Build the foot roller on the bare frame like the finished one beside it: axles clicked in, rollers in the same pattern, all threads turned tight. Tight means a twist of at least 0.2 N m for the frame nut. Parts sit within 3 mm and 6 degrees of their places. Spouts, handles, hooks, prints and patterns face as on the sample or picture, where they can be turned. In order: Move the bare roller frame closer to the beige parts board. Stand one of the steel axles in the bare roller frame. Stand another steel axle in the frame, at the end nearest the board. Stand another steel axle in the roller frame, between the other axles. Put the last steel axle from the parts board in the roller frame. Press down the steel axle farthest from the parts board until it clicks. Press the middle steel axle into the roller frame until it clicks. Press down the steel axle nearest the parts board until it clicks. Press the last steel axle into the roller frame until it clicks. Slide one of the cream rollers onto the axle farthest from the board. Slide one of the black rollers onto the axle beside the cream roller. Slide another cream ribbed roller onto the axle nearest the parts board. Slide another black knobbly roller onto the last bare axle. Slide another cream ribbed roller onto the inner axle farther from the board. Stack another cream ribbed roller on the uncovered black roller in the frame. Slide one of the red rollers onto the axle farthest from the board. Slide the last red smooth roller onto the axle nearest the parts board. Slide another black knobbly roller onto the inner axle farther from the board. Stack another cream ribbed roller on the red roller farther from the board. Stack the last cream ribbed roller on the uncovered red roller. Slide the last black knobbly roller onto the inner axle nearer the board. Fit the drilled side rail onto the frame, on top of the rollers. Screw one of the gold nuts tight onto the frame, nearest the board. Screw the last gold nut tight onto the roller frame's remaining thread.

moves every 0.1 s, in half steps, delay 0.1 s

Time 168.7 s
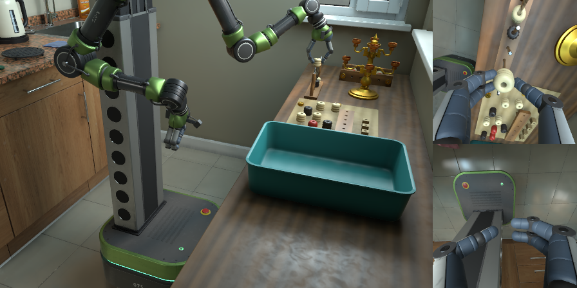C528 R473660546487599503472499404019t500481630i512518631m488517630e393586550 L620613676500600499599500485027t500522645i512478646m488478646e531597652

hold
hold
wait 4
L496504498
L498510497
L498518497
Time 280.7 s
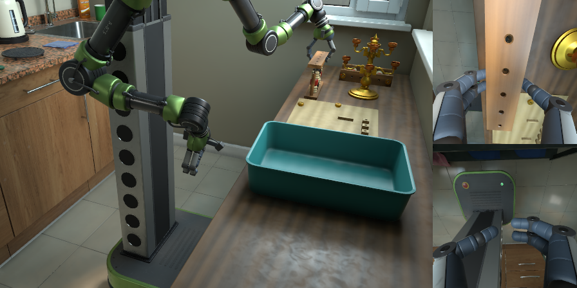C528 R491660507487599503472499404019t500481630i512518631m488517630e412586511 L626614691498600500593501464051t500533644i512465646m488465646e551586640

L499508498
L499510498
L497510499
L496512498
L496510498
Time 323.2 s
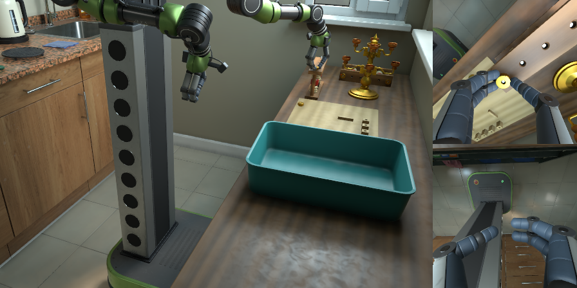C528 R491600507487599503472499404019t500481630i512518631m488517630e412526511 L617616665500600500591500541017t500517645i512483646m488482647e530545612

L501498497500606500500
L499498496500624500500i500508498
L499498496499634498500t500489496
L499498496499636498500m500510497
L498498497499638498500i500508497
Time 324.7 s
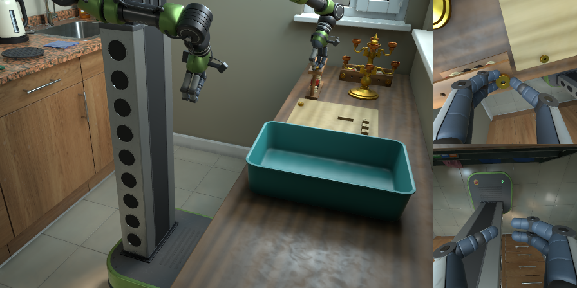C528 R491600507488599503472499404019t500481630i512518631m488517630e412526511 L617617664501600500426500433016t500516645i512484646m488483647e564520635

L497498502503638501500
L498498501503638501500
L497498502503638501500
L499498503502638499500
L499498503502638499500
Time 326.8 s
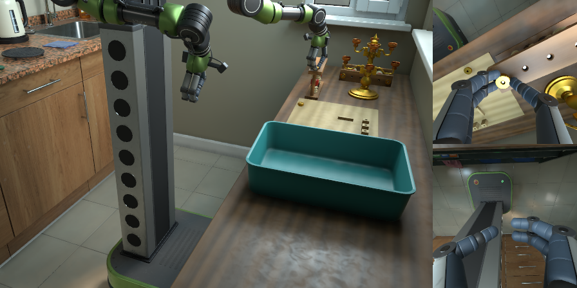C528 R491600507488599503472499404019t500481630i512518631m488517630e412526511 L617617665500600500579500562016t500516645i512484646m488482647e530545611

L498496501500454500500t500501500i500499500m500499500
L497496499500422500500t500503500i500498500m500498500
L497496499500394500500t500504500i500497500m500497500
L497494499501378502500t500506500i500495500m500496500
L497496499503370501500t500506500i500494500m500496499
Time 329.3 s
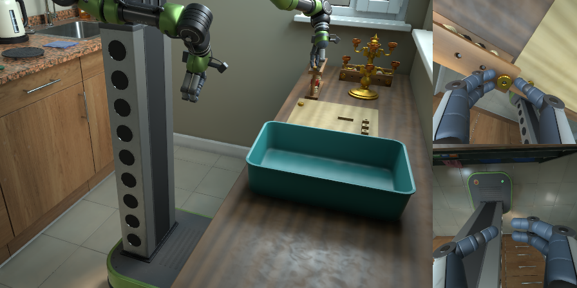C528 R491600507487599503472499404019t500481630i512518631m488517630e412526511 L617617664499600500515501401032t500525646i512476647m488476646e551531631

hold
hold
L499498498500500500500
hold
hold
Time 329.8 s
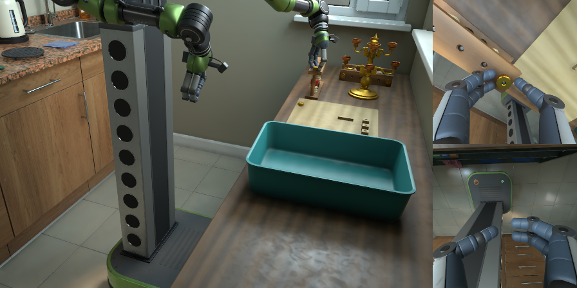C528 R491600507487599503472499404019t500481630i512518631m488517630e412526511 L617617664500600500524500403032t500525646i512476647m488476646e549532631

L498496497t500495500i500504500m500504500
Li500505500
Lt500495500i500505500m500504500
Lt500495500i500505500m500505500
Lt500495500i500505500
Lt500495500i500505500m500505500
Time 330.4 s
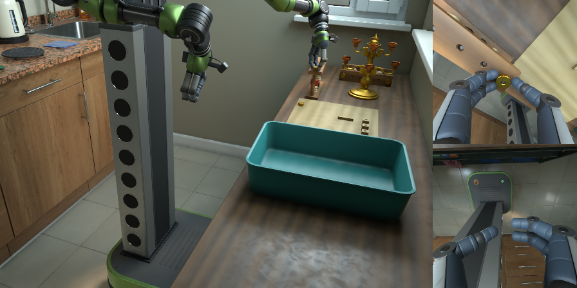C528 R491600507487599503472499404019t500481630i512518631m488517630e412526511 L617616664500600500524500403022t500519646i512481647m488480646e549533630

Lt500500499i500502500m500499500
L498498497500506500500t500494497i500504498m500504498
L496498498500538500500t500489495i500508497m500508497
L496498498500574500500t500487495i500509496m500510496
L496496498500602500500t500490497i500507498m500508498
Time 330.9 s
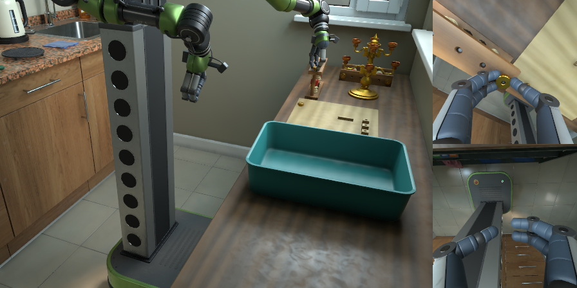C528 R491600507487599503472499404019t500481630i512518631m488517630e412526511 L617617664500600500513500401017t500517645i512484646m488482646e550532631

L496496498500610500500
L496496498500612500500t500489497i500507498m500509498
L496496498498614501500t500487495i500508497m500510497
L494496499498614501500t500486495i500509497
L496496501500614500500
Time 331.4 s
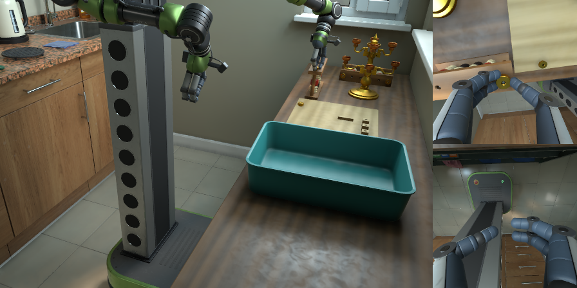C528 R491600507487599503472499404019t500481630i512518631m488517630e412526511 L617617664500600500437500422016t500516645i512485646m488482646e562522635

L496496501500614500500
L496496501501608502500
L496496501501578502500
hold
hold
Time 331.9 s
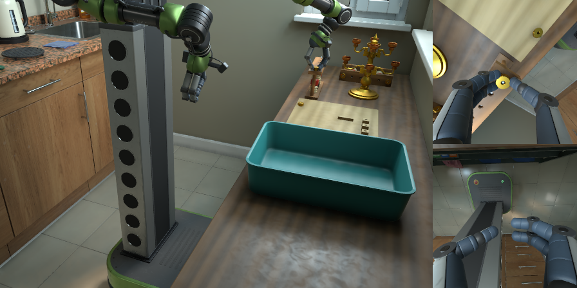C528 R491600507487599503472499404019t500481630i512518631m488517630e412526511 L616617664500600499401500484016t500516645i512485646m488482646e566521630

Lm500511496
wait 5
L497496499
hold
hold
L497500499500516500500t500479490i500516493m500518493
L497504499500532500500t500469482i500524488m500527488
L497508499500546500500t500468481i500525488m500527487
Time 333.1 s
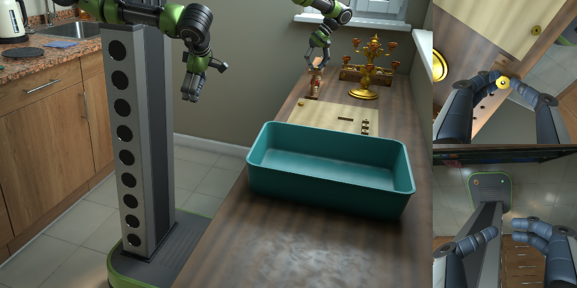C528 R491600507487599503472499404019t500481630i512518631m488517630e412526511 L616617664500600500401500488015t500516645i512485646m488482646e566522629

L497512499500548500500m500528487
L498512501500548500500
L498510501500548500500
L498510501500550500500
L498510501500550500500
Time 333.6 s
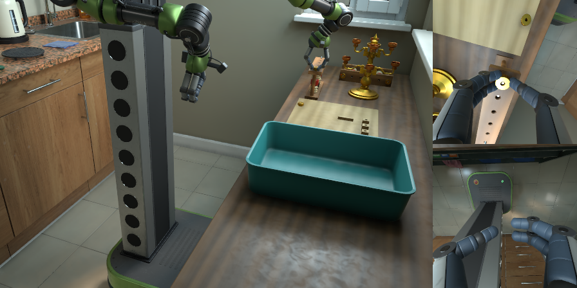C528 R491600507488599503472500404019t500481630i512518631m488517630e412526511 L616617664500600500402500521014t500515644i512486645m488482646e563525626

L498510501500550500500
L497510499500550500500
L497510499501550502500
L498510501501550502500
L498510501501548502500
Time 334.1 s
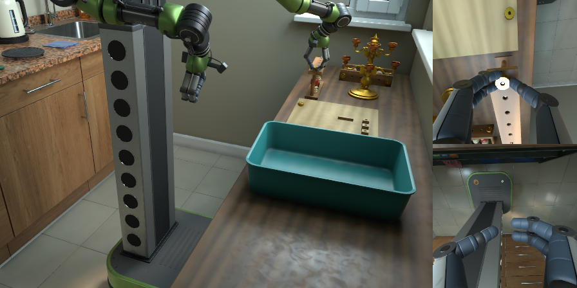C528 R491600507488599503472499404019t500481630i512518631m488517630e412526511 L616617665501600500416501555014t500514644i512486646m488482646e557531621

L499510498500548500500
L499510498500550500500
L499510498500550500500
L500510500500550500500
L499510498501550502500
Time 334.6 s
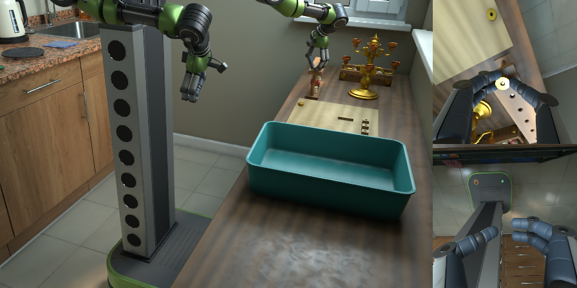C528 R491600507488599503472499404019t500481630i512518631m488517630e412526511 L616617665501600500440500580014t500514644i512486646m488482646e551536617

L499510498501550502500
L499510498501548502500
L499510498498540501500
L499510498498530501500
L499510498500522500500
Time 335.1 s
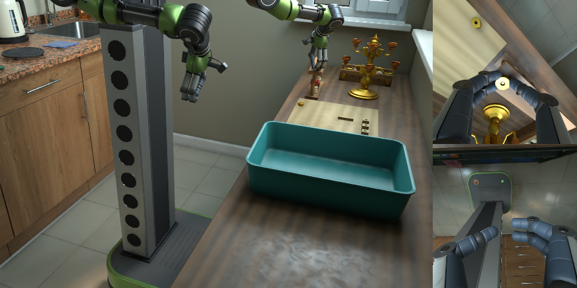C528 R491600507488599503472499404019t500481630i512518631m488517630e412526511 L616617665500600500470500596014t500514644i512486646m488482646e545539615

L499510498500520500500
L498510497500518500500
L499510498500518500500
L498510497501518502500
L500500500500498500500
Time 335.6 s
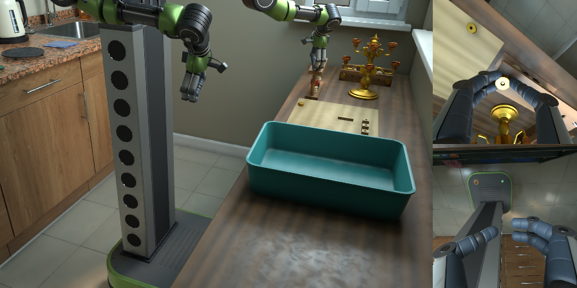C528 R491600507488599503472499404019t500481630i512518631m488517630e412526511 L616617665501600500484500599014t500515644i512486646m488482646e542540614

hold
hold
Lt500470483m500529486
hold
L499498498500500500500
hold
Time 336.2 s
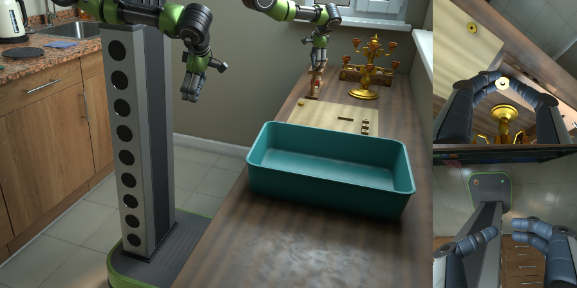C528 R491600507488599503472499404019t500481630i512518631m488517630e412526511 L616617665501600500482500598014t500514644i512486646m488482646e542540614

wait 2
Lt500474486i500520491m500525489
Lt500488495i500509497m500511496
Lt500501500i500499500m500499500
Lt500502500i500498500m500498500
Lt500503500i500497500m500497500
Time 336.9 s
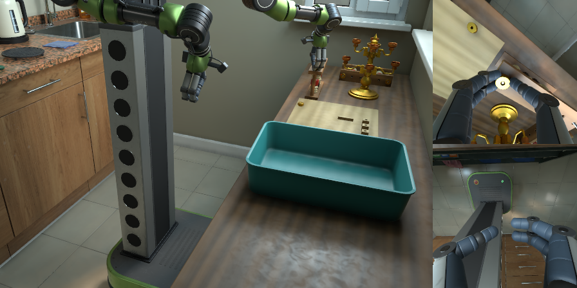C528 R491600507488599503472499404019t500481630i512518631m488517630e412526511 L616617665501600500482500598017t500516645i512484646m488480646e542540614

Lt500503500i500497500m500497500
Lt500506500i500494500m500496500
Li500493500m500497500
Lt500504501i500495500m500499500
hold
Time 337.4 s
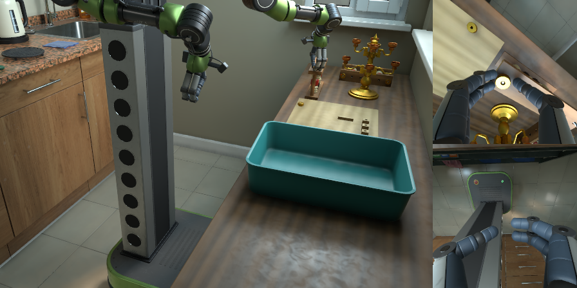C528 R491600507487599503472499404019t500481630i512518631m488517630e412526511 L616617665501600500482500598029t500523645i512478646m488476647e542540614

Lm500501500
Lt500501500
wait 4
L497500499
L497500499500502500500
hold
hold
L499500498
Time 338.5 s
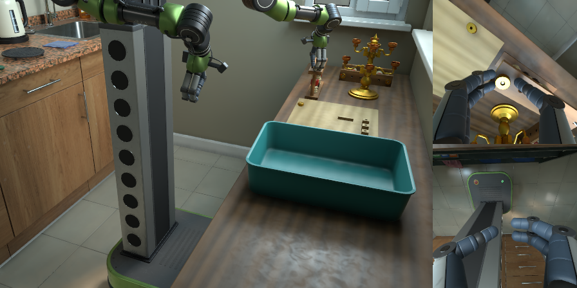C528 R491600507487599503472499404019t500481630i512518631m488517630e412526511 L616617665501600500483500599031t500525645i512476646m488477646e542540614

hold
Lt500503500i500497500m500497500
L499492498t500507500i500494500m500493500
L500482500t500508500m500492500
L500460500i500497500
L500440500t500501500m500499500
L497436499
L497446499
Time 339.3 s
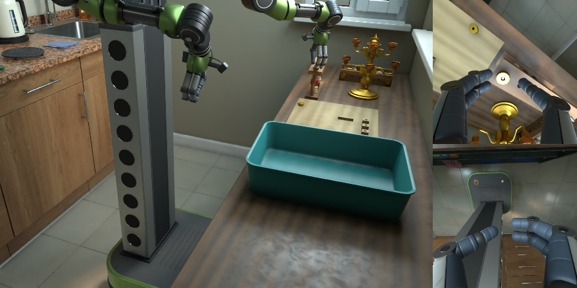C528 R491600507487599503472499404019t500481630i512518631m488517630e412526511 L616612665501600500483500599045t500532645i512471646m488469646e541541613

L497468499
hold
hold
L499498498
hold
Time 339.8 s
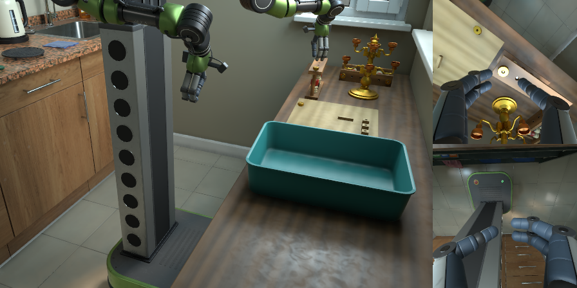C528 R491600507487599503472499404019t500481630i512518631m488517630e412526511 L616605665501600500483500599044t500531645i512471646m488470646e540541613

hold
B499503500
B497510500
B493520500
B490529500
B487537500
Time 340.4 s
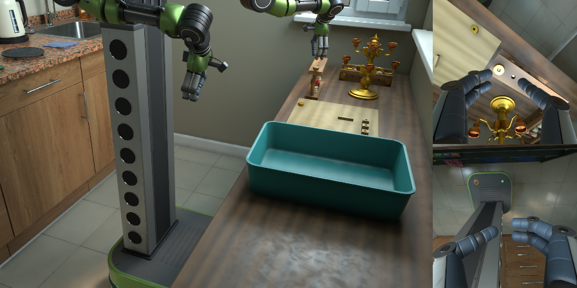C528 R491600511488599504472500404019t500481630i512518631m488517630e412526515 L616605669501600500483500599044t500531645i512471646m488470646e541541617

B485545500
B483551500
B481556500
B480560500
B479563499
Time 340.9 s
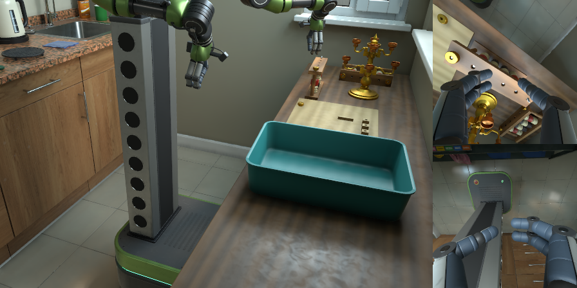C528 R492600539487599503472499404019t500481630i512518631m488517630e413526540 L617605697500600500483500599044t500531645i512471646m488470646e541541641

B478564499
B478564500
B479563500
B480561500
B480558500
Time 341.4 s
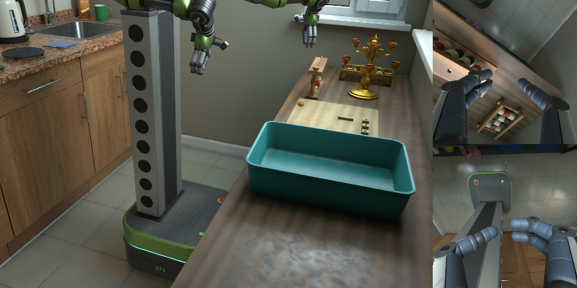C528 R492600574488599503472499404019t500481630i512518631m488517630e413526574 L618605732501600500483501599044t500531645i512471646m488470646e542541676

B482553500
B484546500
B487539500
B489531500
B493522500
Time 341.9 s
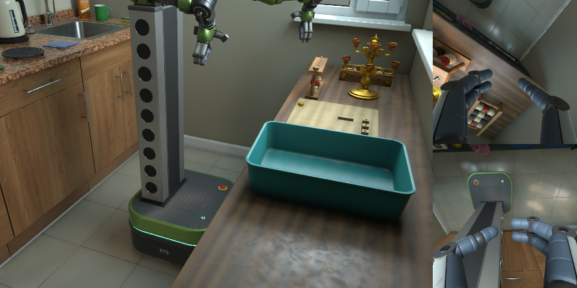C528 R493600600488599503472499404019t500481630i512518631m488517630e414526602 L618605758501600499483501599044t500531645i512471646m488470646e542541703

B496513500
hold
hold
hold
hold
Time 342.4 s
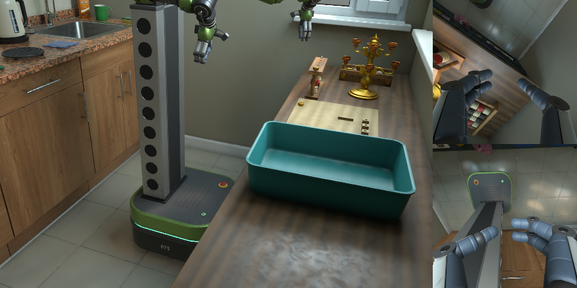C528 R493600604487599503472499404019t500481630i512518631m488517630e414526609 L619605762501600500483500599044t500531645i512471646m488470646e543541710

hold
hold
hold
hold
hold
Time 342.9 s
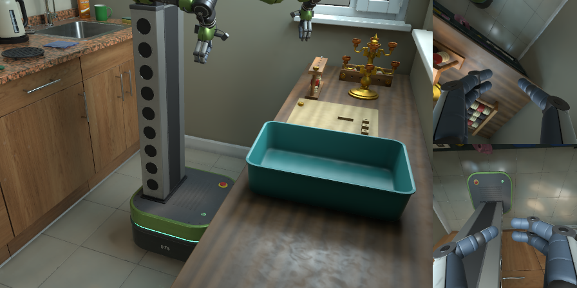C528 R493600604487599503472499404019t500481630i512518631m488517630e414526608 L619605763501600500483500599044t500531645i512471646m488470646e543541710

hold
L498496497500494493500
L498494497497486485500
L496490493493472468500
L496488486490460456500
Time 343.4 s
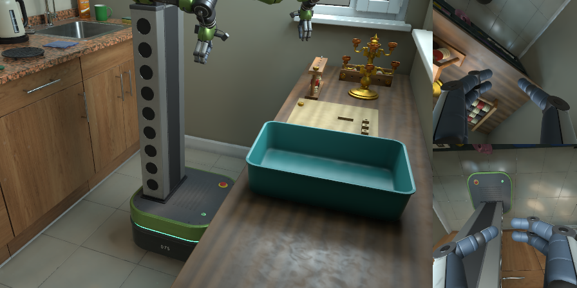C528 R493600604487599503472499404019t500481630i512518631m488517630e414526608 L619605762505600499479502598044t500531645i512471646m488470646e542542710

L492488470486450447500
L490488449480446446500
L485492423476446446500
L481498400470448448500
L477506380467452455500
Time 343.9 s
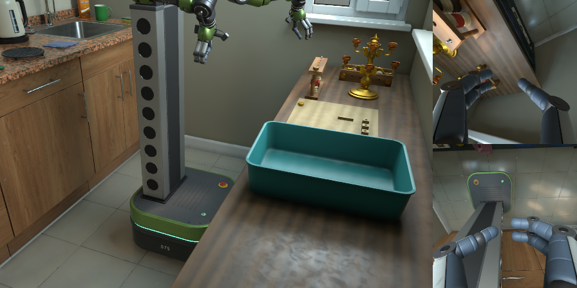C528 R493600604487599503472499404019t500481630i512518631m488517630e414526608 L618603753543590495450528582044t500531645i512471646m488470646e527546704

L477508369465458463500
L477512361465466473500
L478514360465476480500
L478516360467482486500
L480518362470488491500
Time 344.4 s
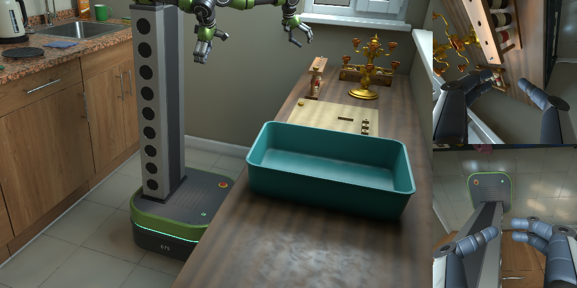C528 R493600604488599503472499404019t500481630i512518631m488517630e414526608 L613605724564576490441558556044t500531645i512471646m488470646e507548694

L478520360471492496500
L481520361472494497500
L481520361469494501500
L481522361469492504500
L480526362468488507500
